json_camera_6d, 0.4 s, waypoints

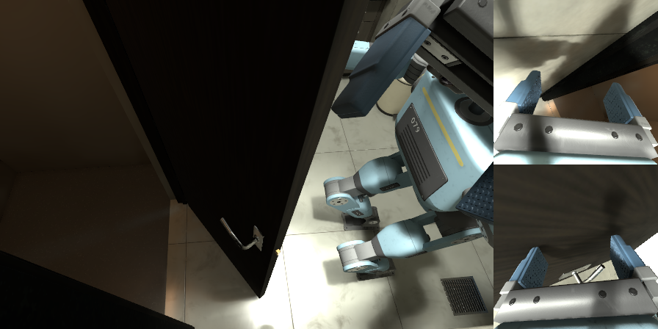R -15 -26 903, -60 76 24, -5 -34 94, 94. L 105 -8 178, -60 80 8, -80 -59 -9, 94. Camera 1930, 0 -51 -86
{"right": {"position": [-0.015, -0.026, 0.903], "rotation": [-0.796, -0.552, -0.247, -0.054, -0.342, 0.938], "gripper": 0.094}, "left": {"position": [0.105, -0.008, 0.178], "rotation": [0.021, 0.116, -0.993, -0.801, -0.593, -0.086], "gripper": 0.094}}

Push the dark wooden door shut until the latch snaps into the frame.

{"right": {"position": [-0.081, 0.018, 0.875], "rotation": [-0.723, -0.651, -0.231, -0.049, -0.285, 0.957], "gripper": 0.094}, "left": {"position": [0.091, -0.024, 0.209], "rotation": [0.157, 0.141, -0.977, -0.782, -0.587, -0.210], "gripper": 0.094}}
